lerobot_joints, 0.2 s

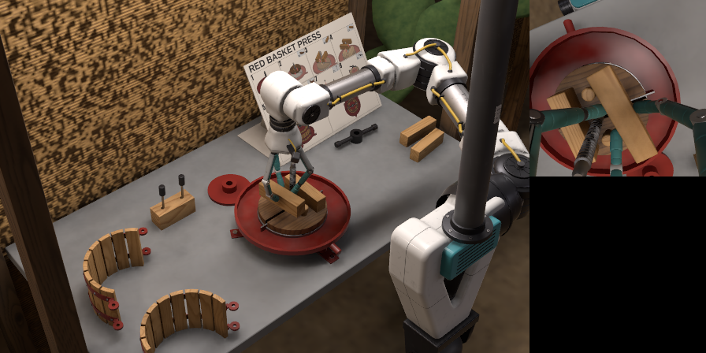R joints 101 28 -88 115 99 -93 47, 510 -8 155, -1 -1 -100, 77 64 -1, 33, tips 0 -21 198, 24 14 199, -18 8 198. Torso joints 313. Base. Camera -540 884 1422, 59 -47 -66, -63 -78 -1
{"j1.pos": 101.3, "j2.pos": 27.6, "j3.pos": -87.9, "j4.pos": 114.6, "j5.pos": 98.5, "j6.pos": -93.1, "j7.pos": 47.2, "grip.pos": 19, "thumb_x.pos": 0.0, "thumb_y.pos": -21.3, "thumb_z.pos": 198.4, "index_x.pos": 24.1, "index_y.pos": 13.6, "index_z.pos": 199.4, "middle_x.pos": -18.0, "middle_y.pos": 8.1, "middle_z.pos": 198.3, "t1.pos": 312.7, "forward.pos": 0.0, "left.pos": 0.0, "turn_left.pos": 0.0}

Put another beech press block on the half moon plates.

{"j1.pos": 100.9, "j2.pos": 27.9, "j3.pos": -89.0, "j4.pos": 113.4, "j5.pos": 97.4, "j6.pos": -91.8, "j7.pos": 54.6, "grip.pos": 10, "thumb_x.pos": 0.0, "thumb_y.pos": -18.7, "thumb_z.pos": 198.0, "index_x.pos": 13.7, "index_y.pos": 7.1, "index_z.pos": 196.4, "middle_x.pos": -13.0, "middle_y.pos": 9.0, "middle_z.pos": 197.3, "t1.pos": 313.2, "forward.pos": 0.0, "left.pos": 0.0, "turn_left.pos": 0.0}
